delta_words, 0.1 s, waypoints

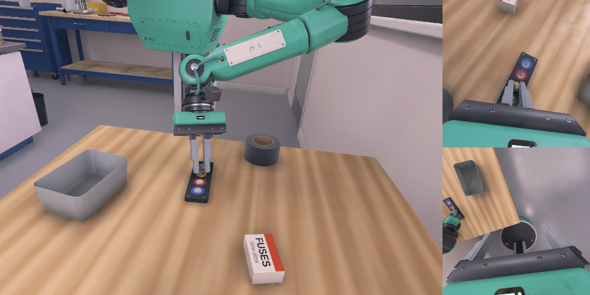R -369 27 656, 0 100 0, -96 0 30, 110. L -23 326 511, 11 86 -50, -97 -1 -23, 13. Camera 353, 3 47 88, 100 -6 0

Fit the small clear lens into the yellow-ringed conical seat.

R left 1 tipaway 0 L right 0 open 8
